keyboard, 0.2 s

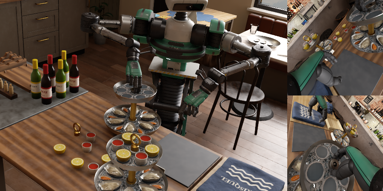R 37 811 1609, -1 100 -2, 18 -1 -98, 30, tips 15 26 124, 24 71 125, 6 72 125, -10 43 56, -22 42 51. L 286 841 1440, 1 100 1, 88 -1 47, 50, tips 15 -14 125, 24 -79 125, 6 -79 125, -10 -40 66, -21 -39 60. Base. Camera 1061, 4 46 88, 100 -9 0

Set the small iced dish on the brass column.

R> f9 x15
